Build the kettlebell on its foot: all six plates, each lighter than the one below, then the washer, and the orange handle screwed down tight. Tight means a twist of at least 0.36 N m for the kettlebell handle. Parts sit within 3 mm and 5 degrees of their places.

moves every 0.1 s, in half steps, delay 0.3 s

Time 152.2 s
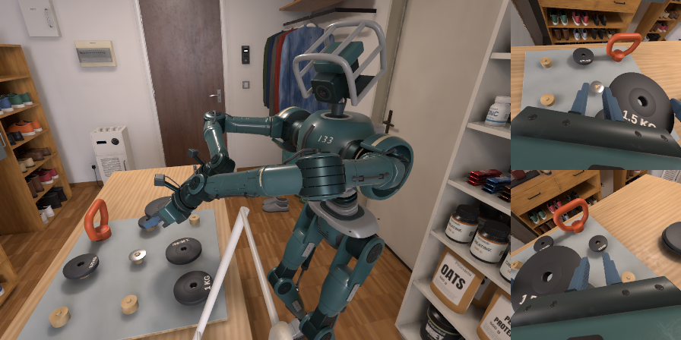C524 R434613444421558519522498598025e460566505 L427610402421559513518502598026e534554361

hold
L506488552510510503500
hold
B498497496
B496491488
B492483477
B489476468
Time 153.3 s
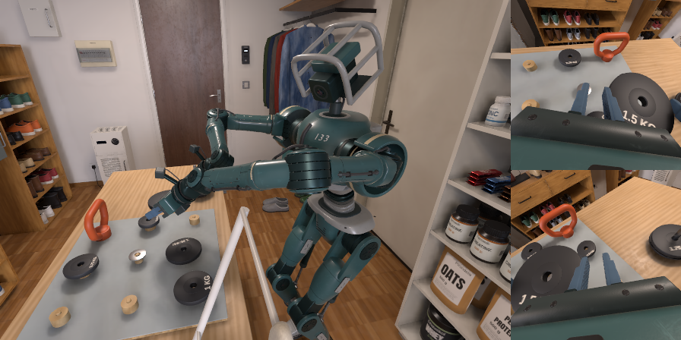C524 R432613462422558525529498596025e463566525 L422610420422559519525502597025e525554375

B485470460
B488476467
B491482475
B495490485
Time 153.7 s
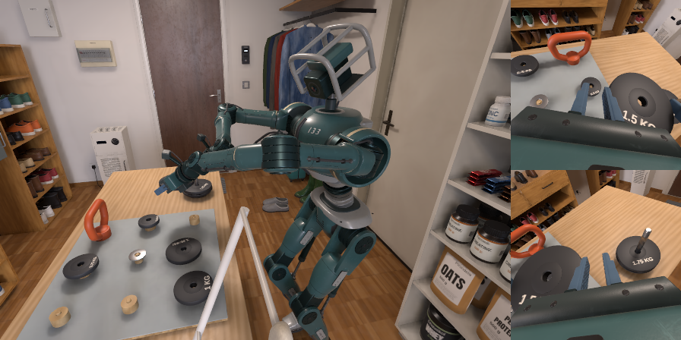C524 R432613496426558535541498591025e471566554 L418610456425559529537502593025e514554397

hold
hold
hold
hold
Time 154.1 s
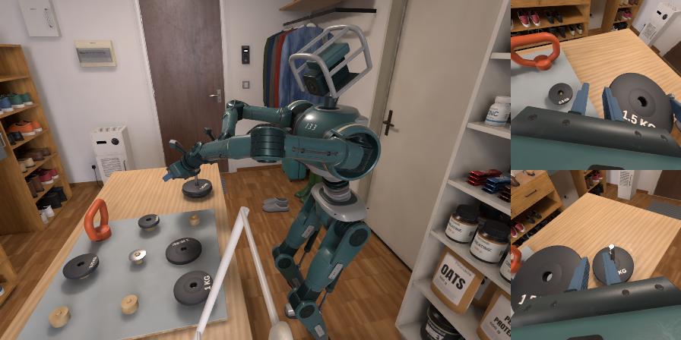C524 R434613513429558539547498588025e475566565 L417610474427559533543502590025e510554406

hold
hold
hold
R501486502e508474525 L517490581
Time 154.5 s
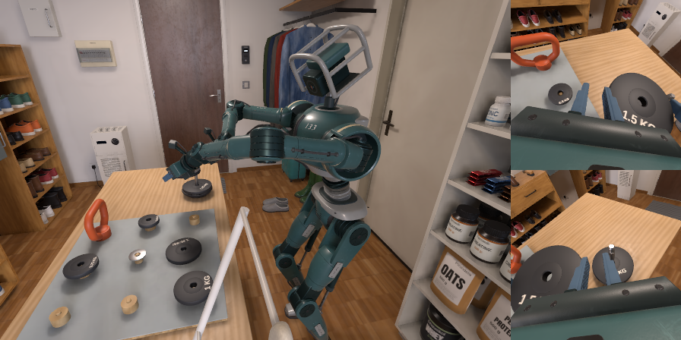C524 R434613511429558539547498588025e475566564 L417610473427559533543502590025e510554406

R501484536493488503500e517468558 L517490618512510497500
R500484569494490502500e526476587 L519490650
R500484580494488502500e536488600 L519490660514510497500
R499484578494488502500e543494601 L522490657514510497500
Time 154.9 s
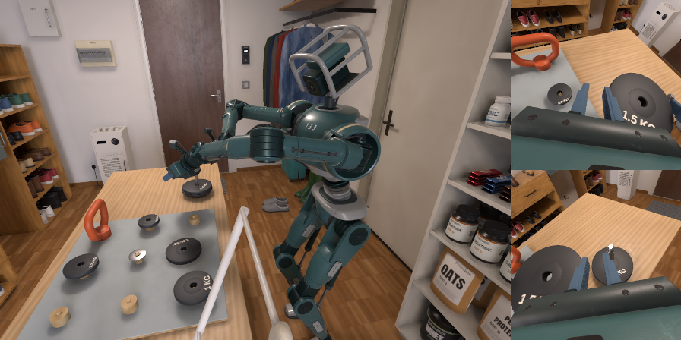C524 R435613515429558539547497588025e477563570 L417610476427559534543501590026e508555410

R501486566494488502500e545494585 L522492646513508495500
R500500543e535504561 L522504620
R498512516494488502500 L523518594
R496516491 L523524568
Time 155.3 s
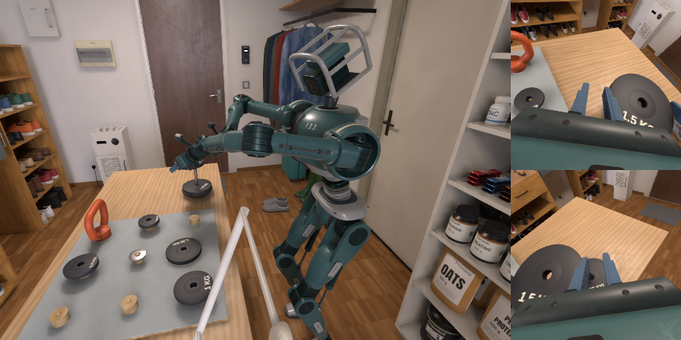C524 R435612537430559540547495588025e485562590 L417611498428560535543499590026e503557426

R495516476 L523522553
R496518469 L526522548
R496524469 L525528546
R494538470 L525542546
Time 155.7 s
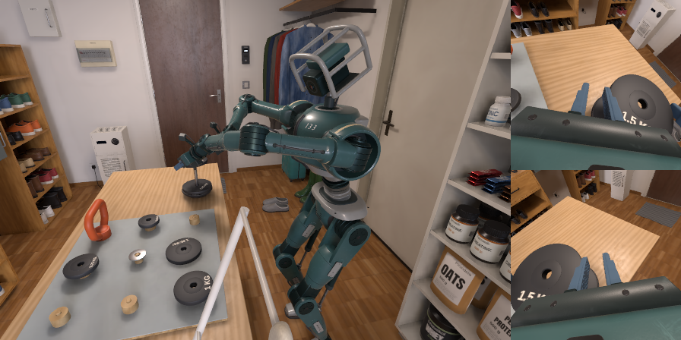C524 R436617546431560540546494588026e488565595 L417616507428561535542498591026e501562432

R489558472 L519564548
R491558471e486524482 L519562548510510498500e497550519
R491556471494490507500 L519562548e496548521
R489552472 L521558548
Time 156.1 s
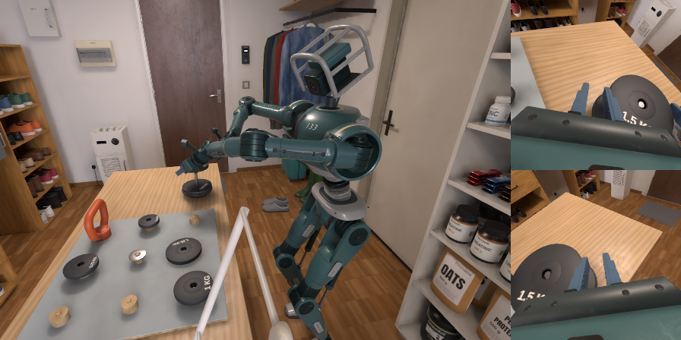C524 R436624545431560540546494589026e487568594 L417623507428560535543498590026e501566432

R489548472 L521556548
R489534472 L521540548
R489520472 L519526548
R489504472 L519508548
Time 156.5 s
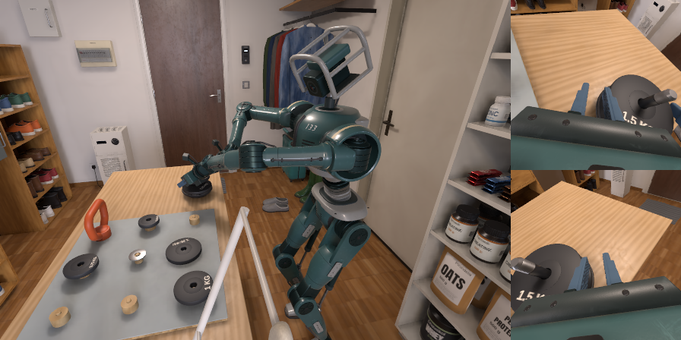C524 R437639545431560540546493589026e485574591 L417637507428560535543498590026e500576433

hold
R491498471
hold
R491498473 L519498546
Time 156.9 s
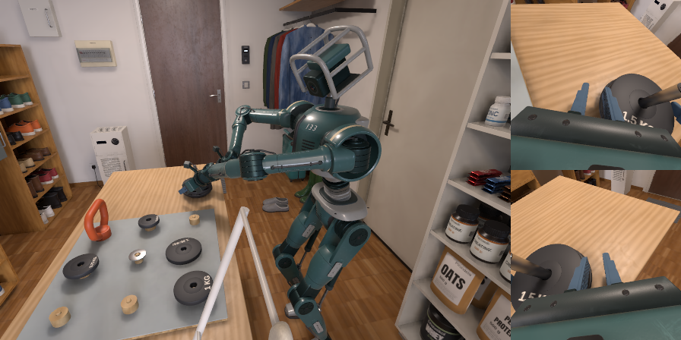C524 R436645545430559540546495589026e484578590 L417644507428559536543498590026e500582434

R497498486e503488507 L513498533
R504498499 L506498521
R510498509 L501498508
R516492517 L500494494
R527470509 L513470484e504472466
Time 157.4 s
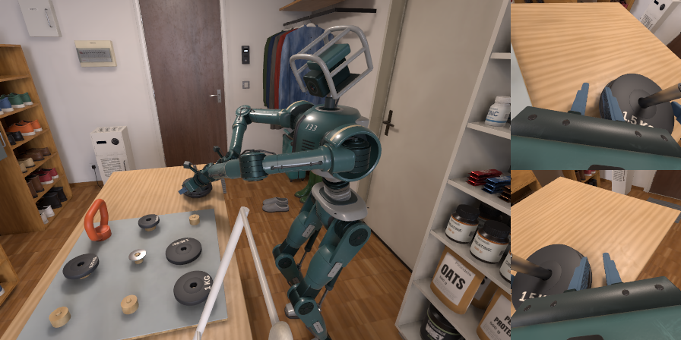C524 R436645546429559538545496589028e485577591 L417644507429560537544497590027e501581433

R533444487500496500500 L528442474502498499500e506452446
R527416465500492500500e501484502 L533418465500492500500e509438441
R515402455499488498500e502460499 L530406458500488500500e511434446
R500400446497482499500e496446489 L526404451499482498500e519432450
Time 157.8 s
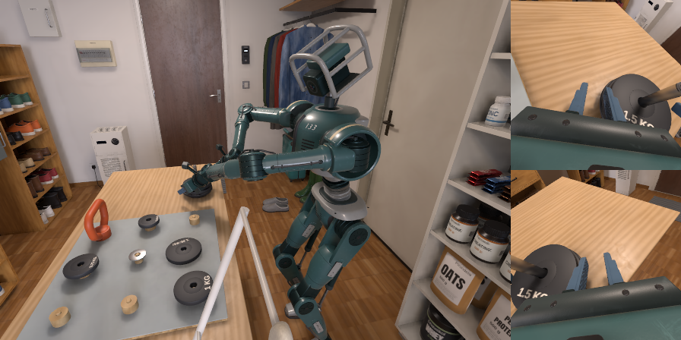C524 R441641547428559535542498591030e488574595 L419640505430559541547494588030e501577427

R491408430498476501500 L527414438499476498500e521436451
R487438408500470500500 L532440418499470498500e525452445
R483472393500464500500 L539474403497464499500e528470441
R481502383497460499500 L542504395497460499500e526494442
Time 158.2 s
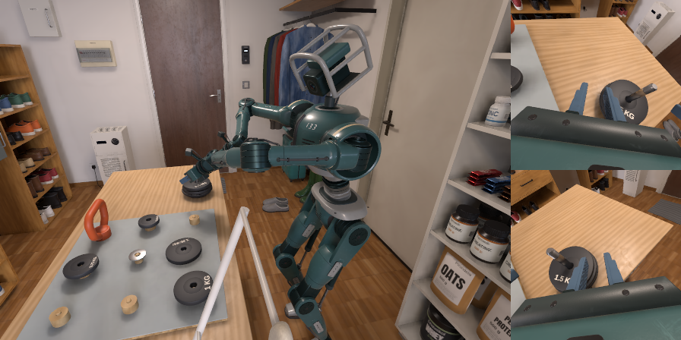C524 R443624539425560529534498594030e488567595 L424624498427559535539494592030e503567419

R483522382497460499500 L543522392497458499500e524506447
R485534381498460501500 L544532394499458498500e524510452
R486542383498460501500 L544540394499460498500e523514456
R486544383498460501500 L546544393497460499500
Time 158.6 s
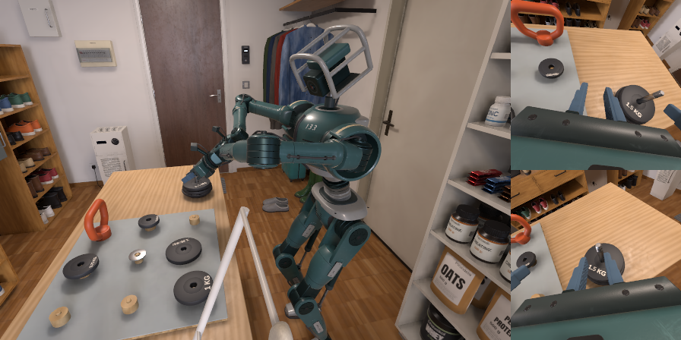C524 R439617515421560506507499600030e481563582 L433617476421560513513495599030e510560404

R486544383497460499500 L546544393497458497500
R486544385497460499500e484524439 L546542395497458497500e522520463
R487544387498460501500e486522439 L546542395497460499500e523518467
R488544384498458501500e490526437 L549540396497460499500e525520466
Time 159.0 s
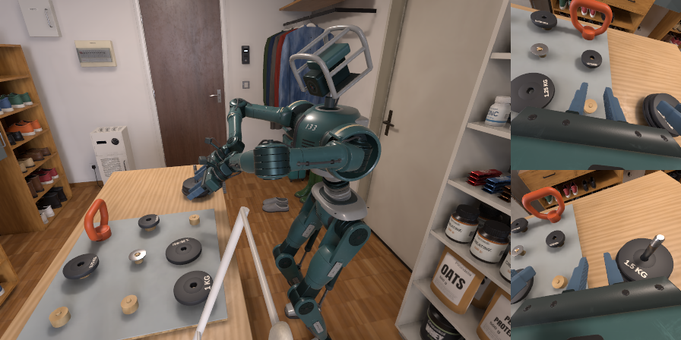C524 R436624494421560487483499599030e477567572 L441623457420560493488495599030e513563397

R488546384497458499500e494530436 L549540396497460499500e526524468
R489544386497460499500e496530431 L549540396497460499500e528520467
R490544390498462501500e501528426 L549538401497462499500
R492538404498466501500 L543534414497466499500
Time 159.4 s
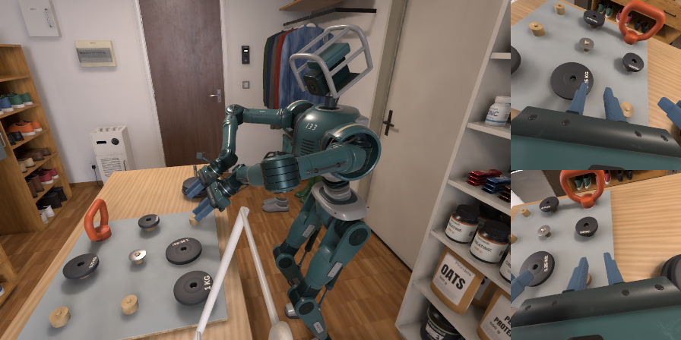C524 R433634466430561462452501588030e474573556 L451633433427561467457497590030e520569387

R494530427497472499500 L533526433497474499500
R497518460 L519516462499484498500
R499508486500494500500
hold
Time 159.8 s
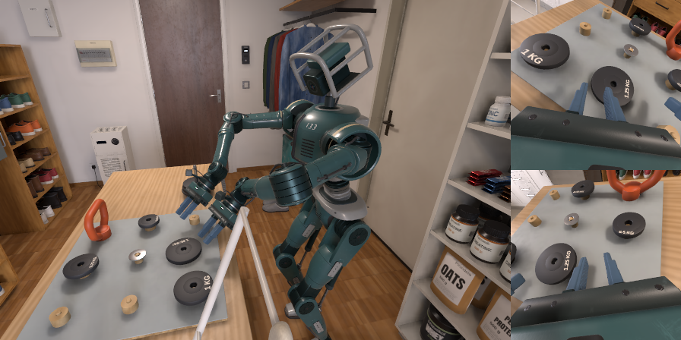C524 R431642445442560445432501573030e474578542 L460640414438560449435498576030e525572382

L498498501
hold
hold
hold
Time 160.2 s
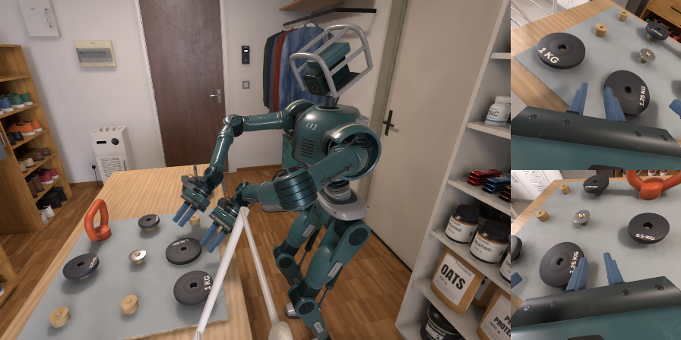C524 R431643441445560442428502570030e474578541 L462641410441561447432498573030e526573381

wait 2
R488514487500494500500 L496514491501494502500
R477528475500488500500 L491528482499488503500
R473538470500490500500 L486536475500488500500
R474538472500494500500 L483536473500492500500
R478536472498496501500 L481536473
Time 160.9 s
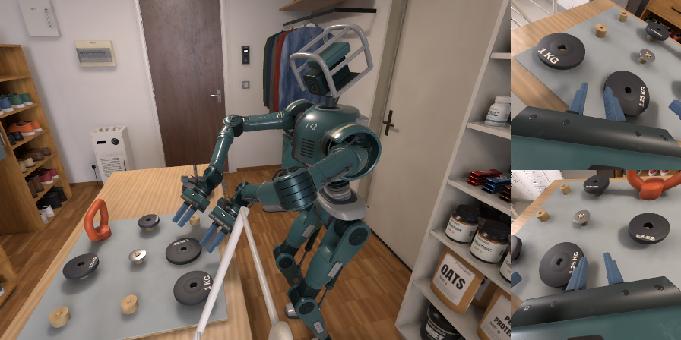C524 R430645440447560441426502568030e475580538 L461643409442560445430498571030e525575382

R481530475 L481532480
R499518477500500500500e511510468 L478520498
R518506480e505502481 L476506516e480502521
R496502501 L506500498500500500500e503498497
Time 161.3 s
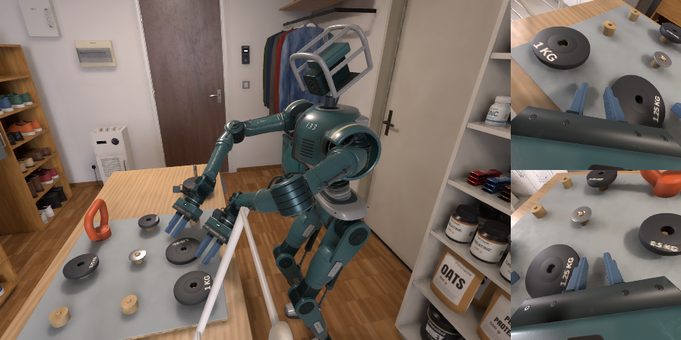C524 R425652434450560438423502564030e477584531 L458649404445560442426498568030e524578383

Le513504488
hold
hold
hold
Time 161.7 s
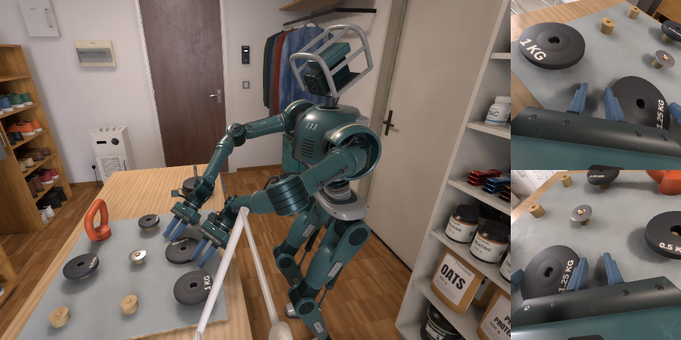C524 R424654433450560438423502564030e478586528 L456652403445560442426498567030e524579383

R503500497 L496500506
R508498493 L491498510
R512498491 L488498513
R512500493 L488498513
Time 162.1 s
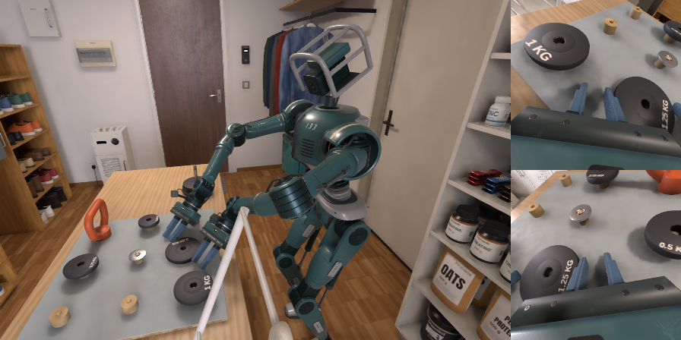C524 R424654433450560438423502564030e478586528 L456652403445560442426498568030e524580383

R516500491 L489500515
R521500487 L486500519
R523500482497496499500 L482500525
R526500479 L479500528
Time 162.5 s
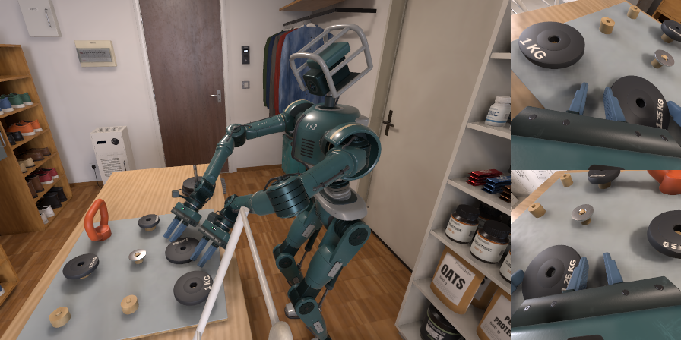C524 R425654432449560439424501565029e478586528 L454651405446560441426498567029e522580385

R527500476 L479500528
hold
L483500526505510502500
hold
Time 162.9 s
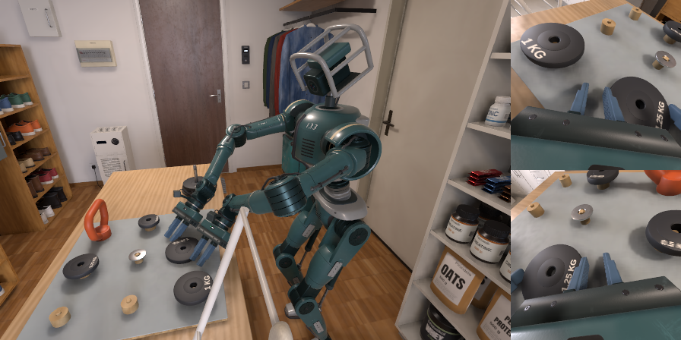C524 R425654433447560440425499566027e478587529 L454651405448559439424500565026e520581387

R526498474 L483496526
R526480474 L481480527
R526460474 L481460527
R529440471 L482440525e502464495
R533436474494494496500 L484434526505510507500e502462495
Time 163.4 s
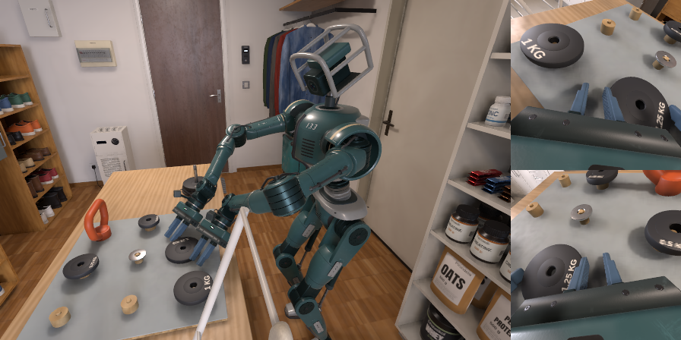C524 R425654433447560441425499566027e478586529 L454651406448560439424501565027e520580387

R531444492493500494500e493460514 L478440537505518507500
R531454513491510495500e489476532 L470448553505526507500
R530454538492520497500e488480546 L460450572505536507500
R530458555492528497500e489486554 L456454584504544505500
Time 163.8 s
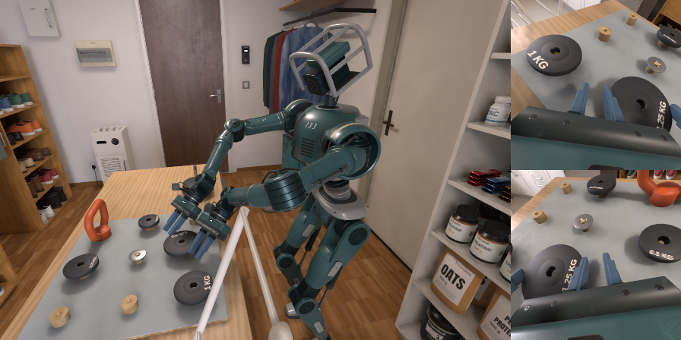C524 R425645434446561442426498567027e476578531 L453643406448560440425501566027e521574386

R529456562492530497500e491482553 L451452593505548507500
R529458562491532495500e493484548 L451456599507550506500
R526456561492532497500e498478539 L453452603507552506500
R526456561492532497500e500476537 L454452605507552506500
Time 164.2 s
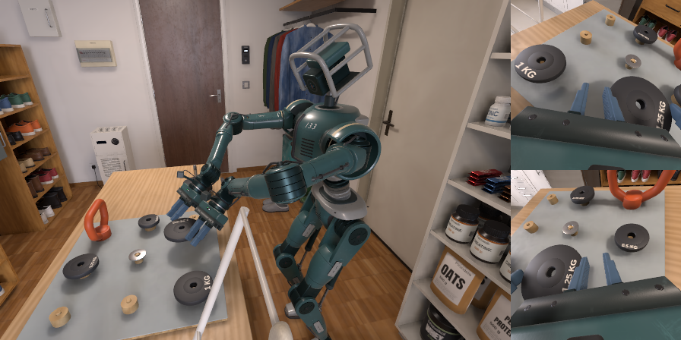C524 R425638448435560454442498581026e474574543 L448635416437561451439502580027e521570387

R527458558493532499500e500482528 L455454608507552506500
R525456557493532499500e501482525 L456454610507552506500
R522454554491534499500e502480521 L457452614509552505500
R521456552491534499500e503480523 L461454617509552505500
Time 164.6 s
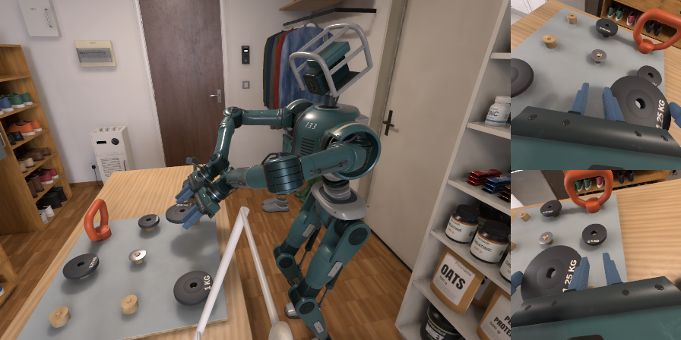C524 R427631467425560474467499594026e474570553 L440629430427561471464501593026e519565389

R518456551492532501500e503482518 L462452621509552505500
R516456552492532501500e504482520 L464452624509552505500
R512454551492534501500e504480516 L467454627510554504500
R511454549492534501500 L469454628510554503500
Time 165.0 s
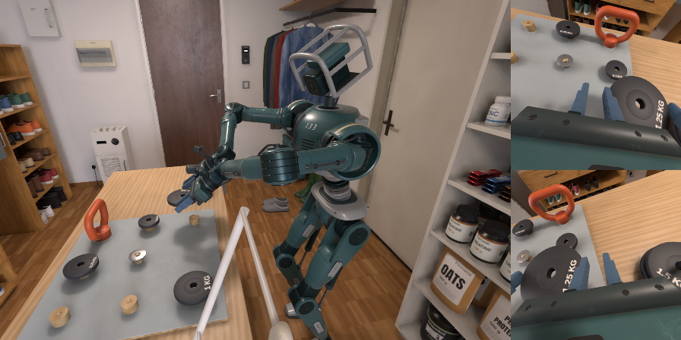C524 R429625485420560497495499600026e474566559 L431622445422562492491502600026e516561393

R509454548492534501500 L474454629510554503500
R508456546493534503500 L478454629510552503500e476476553
R504460537493528503500 L485460620512546502500e480476551
R503466523493520503500 L492464604512540502500e484482545
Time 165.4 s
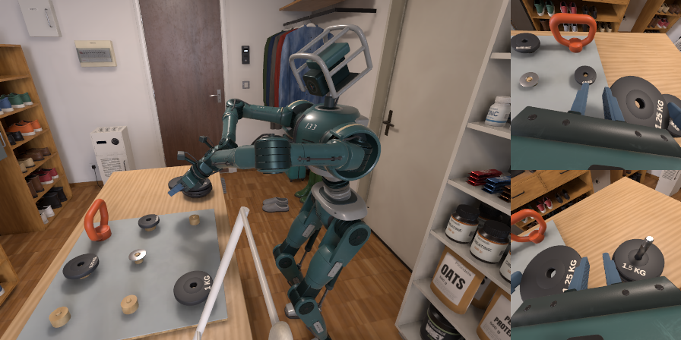C524 R432618501422560519522499597026e475563564 L422615462423562514520502598026e512557402

R499476503493510505500 L503474578512528502500
L514482557
hold
R495488476
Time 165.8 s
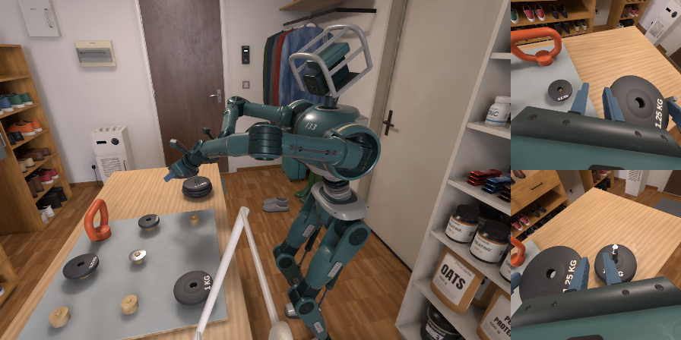C524 R433613513428560535543499590026e476562567 L416610476428562531541502591026e509553410

hold
R494488485 L521490552
R496488510493494503500 L522492577512512497500
R497488542494494502500 L524492609514512497500
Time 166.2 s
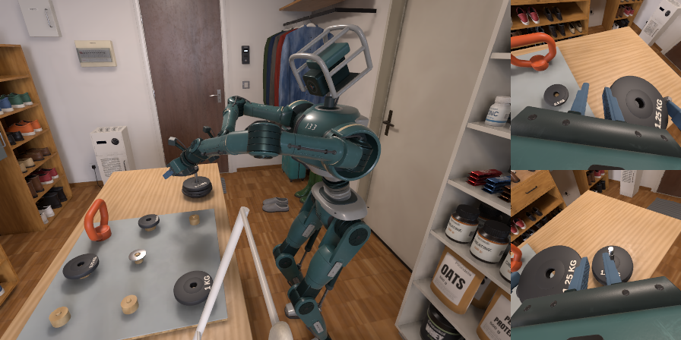C524 R434612513429560536544498590026e476562566 L416609477428561532542503591026e509553410

R498486572 L527492638514512497500e476506563
R499486584496496501500 L528492650514512497500e477506576
R500486580 L528494646513512495500e480508579
R498492565496494501500 L529498631513512495500
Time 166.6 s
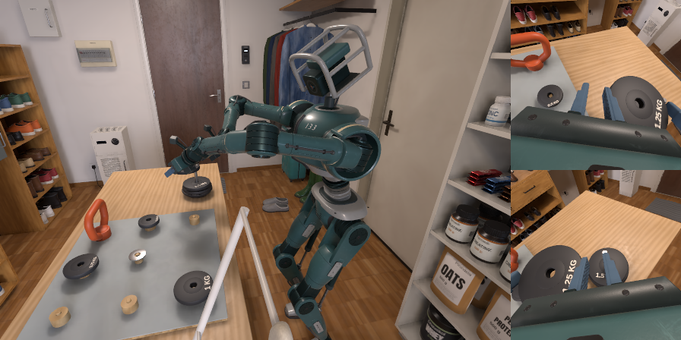C524 R434612522429561536544497590026e479561578 L416610485428561533542501591026e506554418

R496502543 L527508605514512497500
R495516519 L526520582
R494522496 L526524561
R491522482495494504500 L525524546
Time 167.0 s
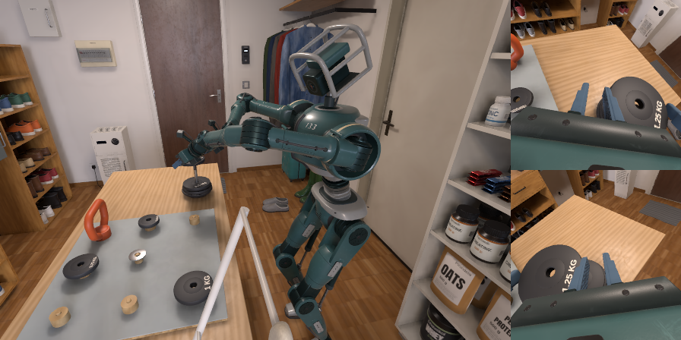C524 R435612541431562538544495590026e488562594 L417611505429562534542499591026e502556432

R491526478e490506487 L525530542
R493536477 L525538542
R492552480 L528558543
R485568484 L522576545e496548510
